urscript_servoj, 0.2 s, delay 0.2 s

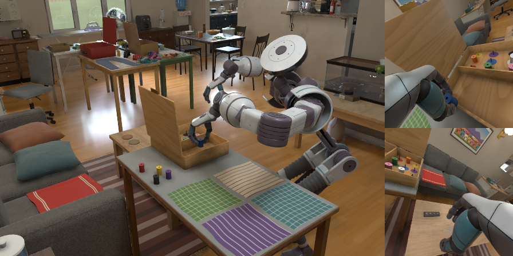R joints 129 118 -83 136 83 -62 21, 453 -525 140, 0 0 -100, 100 0 0, 59, tips 21 18 153, 30 97 155, 6 97 155. L joints 144 54 -100 135 63 -77 79, 626 117 144, 1 0 -100, -99 12 -1, 22, tips 22 -36 153, 29 -79 154, 6 -78 154. Torso joints 264. Base. Camera 805 1726 915, -8 -91 -40, -100 10 -3
servoj([2.2476, 2.0534, -1.4438, 2.3746, 1.4501, -1.0845, 0.3690]) # right
rq_move(129) # right
set_thumb([0.021, 0.018, 0.153]) # right
set_index([0.030, 0.097, 0.155]) # right
set_middle([0.006, 0.097, 0.155]) # right
servoj([2.5094, 0.9465, -1.7426, 2.3617, 1.0954, -1.3354, 1.3713]) # left
rq_move(208) # left
set_thumb([0.022, -0.036, 0.153]) # left
set_index([0.029, -0.079, 0.154]) # left
set_middle([0.006, -0.078, 0.154]) # left
set_torso([0.264])
set_base([0.000, 0.000, 0.0000])

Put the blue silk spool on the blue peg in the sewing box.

servoj([2.2484, 2.0550, -1.4439, 2.3745, 1.4522, -1.0830, 0.3675]) # right
set_middle([0.006, 0.098, 0.155]) # right
servoj([2.4974, 0.6620, -1.7291, 2.2421, 1.0946, -1.5082, 1.6893]) # left
rq_move(216) # left
set_thumb([0.022, -0.039, 0.152]) # left
set_index([0.029, -0.077, 0.154]) # left
set_middle([0.006, -0.079, 0.154]) # left
set_base([0.000, 0.000, -0.0001])
